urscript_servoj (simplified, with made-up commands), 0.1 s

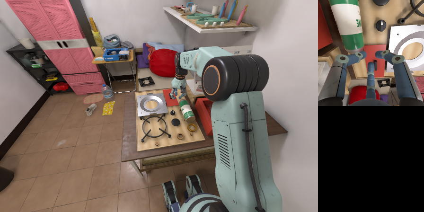R joints 4 30 73 1 67 -58, 562 -41 109, -1 0 -100, 59 81 -1, 26, tips 0 -21 147, 18 10 147, -18 10 146. Torso joints 161. Base. Camera 58 193 610, 65 -14 -74, -21 -98 0
servoj([0.0734, 0.5181, 1.2749, 0.0170, 1.1677, -1.0161])
rq_move(209)
set_thumb([0.000, -0.021, 0.147])
set_index([0.018, 0.010, 0.147])
set_middle([-0.018, 0.010, 0.146])
set_torso([0.161])
set_base([0.000, 0.000, 0.0000])

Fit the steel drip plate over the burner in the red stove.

servoj([0.0400, 0.5476, 1.2326, 0.0114, 1.1709, -1.1471])
set_middle([-0.018, 0.010, 0.147])
